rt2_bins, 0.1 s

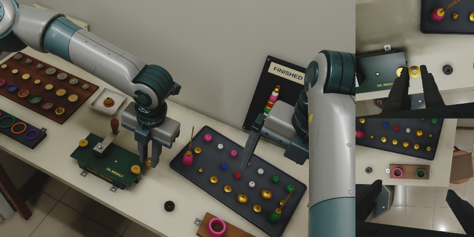R 523 -474 292, 0 0 -100, 0 -100 0, 128. L 515 -177 110, -1 1 -100, 11 -99 -1, 23. Camera 136 -456 822, 57 31 -76, 55 -83 7

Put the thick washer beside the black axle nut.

0 128 128 128 128 128 128 0 129 124 121 128 128 128 255
